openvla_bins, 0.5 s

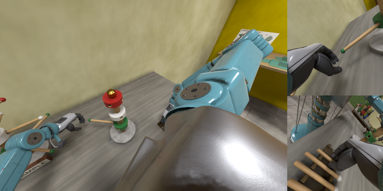R 158 165 633, 8 67 74, -76 52 -38, 18, tips 15 30 124, 21 63 126, 4 63 125. L -353 164 538, 8 52 85, -5 85 -52, 20, tips 15 -29 124, 21 -64 125, 4 -64 125. Base. Head -60 44. Camera 596, 0 -72 -69

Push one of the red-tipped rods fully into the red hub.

128 131 131 128 128 128 22 128 132 128 128 123 129 128 124 128 128 119 117 134 127 127 53 128 128 128 128 128 128 128 128 128 128 128 128 128 128
